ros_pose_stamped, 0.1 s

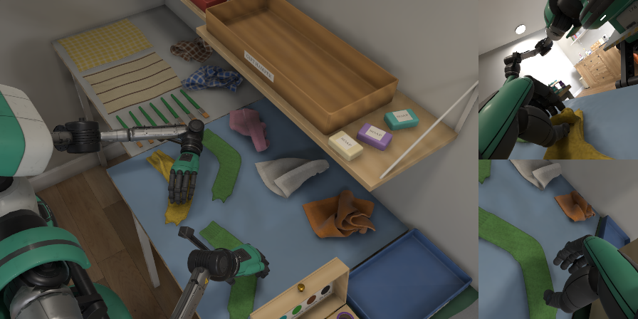R 463 -326 83, 0 0 -100, 99 11 0, 42, tips 15 18 124, 21 75 125, 4 76 125, -13 76 122, -27 78 109. L 462 -4 33, -49 -51 -70, 49 51 -71, 19, tips 15 -30 125, 21 -64 126, 4 -64 125, -12 -65 122, -28 -66 109. Base. Camera 144 -751 1092, 39 54 -75, 82 -58 1
right_pose: {position: {x: 0.4626, y: -0.3257, z: 0.0833}, orientation: {x: 0.667, y: 0.745, z: -0.001, w: 0.002}}
right_gripper: {position: 0.0425}
right_thumb: {thumb_x: 0.0151, thumb_y: 0.0178, thumb_z: 0.1244}
right_index: {index_x: 0.0211, index_y: 0.0751, index_z: 0.1252}
right_middle: {middle_x: 0.0041, middle_y: 0.0756, middle_z: 0.1250}
right_ring: {ring_x: -0.0128, ring_y: 0.0758, ring_z: 0.1218}
right_little: {little_x: -0.0275, little_y: 0.0778, little_z: 0.1092}
left_pose: {position: {x: 0.4617, y: -0.0042, z: 0.0330}, orientation: {x: -0.346, y: -0.856, z: 0.356, w: 0.145}}
left_gripper: {position: 0.0192}
left_thumb: {thumb_x: 0.0146, thumb_y: -0.0297, thumb_z: 0.1247}
left_index: {index_x: 0.0211, index_y: -0.0639, index_z: 0.1256}
left_middle: {middle_x: 0.0036, middle_y: -0.0638, middle_z: 0.1253}
left_ring: {ring_x: -0.0122, ring_y: -0.0647, ring_z: 0.1217}
left_little: {little_x: -0.0279, little_y: -0.0665, little_z: 0.1091}
base: {forward: 0.0000, left: 0.0000, turn_left: 0.000}

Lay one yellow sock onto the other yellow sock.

right_pose: {position: {x: 0.4627, y: -0.3257, z: 0.0833}, orientation: {x: 0.667, y: 0.745, z: -0.001, w: 0.002}}
right_gripper: {position: 0.0426}
right_thumb: {thumb_x: 0.0154, thumb_y: 0.0184, thumb_z: 0.1244}
right_index: {index_x: 0.0211, index_y: 0.0758, index_z: 0.1252}
right_middle: {middle_x: 0.0041, middle_y: 0.0755, middle_z: 0.1250}
right_ring: {ring_x: -0.0129, ring_y: 0.0756, ring_z: 0.1218}
right_little: {little_x: -0.0275, little_y: 0.0776, little_z: 0.1092}
left_pose: {position: {x: 0.4614, y: -0.0047, z: 0.0340}, orientation: {x: -0.346, y: -0.856, z: 0.356, w: 0.145}}
left_gripper: {position: 0.0223}
left_thumb: {thumb_x: 0.0148, thumb_y: -0.0284, thumb_z: 0.1246}
left_index: {index_x: 0.0210, index_y: -0.0652, index_z: 0.1256}
left_middle: {middle_x: 0.0036, middle_y: -0.0650, middle_z: 0.1253}
left_ring: {ring_x: -0.0122, ring_y: -0.0664, ring_z: 0.1217}
left_little: {little_x: -0.0279, little_y: -0.0676, little_z: 0.1091}
